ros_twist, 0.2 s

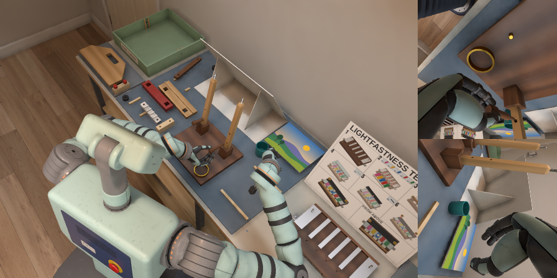R 523 -268 163, 51 -39 -77, 70 71 11, 33, tips 13 17 104, 18 62 106, 3 62 105. L 467 -25 117, 92 -32 -22, 34 41 84, 10, tips 14 -28 104, 18 -50 105, 2 -50 105. Base. Camera -150 -394 1192, 50 30 -81, 53 -85 1

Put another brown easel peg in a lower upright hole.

right_twist: {linear: {x: 0.000, y: 0.000, z: 0.000}, angular: {x: 0.00, y: 0.00, z: 0.00}}
right_gripper: {position: 0.033}
right_thumb: {thumb_x: 0.000, thumb_y: 0.000, thumb_z: 0.000}
right_index: {index_x: 0.000, index_y: 0.000, index_z: 0.000}
right_middle: {middle_x: 0.000, middle_y: 0.000, middle_z: 0.000}
left_twist: {linear: {x: -0.001, y: -0.016, z: 0.000}, angular: {x: 0.00, y: -0.04, z: -0.04}}
left_gripper: {position: 0.000}
left_thumb: {thumb_x: 0.000, thumb_y: 0.000, thumb_z: 0.000}
left_index: {index_x: 0.000, index_y: 0.000, index_z: 0.000}
left_middle: {middle_x: 0.000, middle_y: 0.000, middle_z: 0.000}
cmd_vel: {linear: {x: 0.000, y: 0.000}, angular: {z: 0.00}}
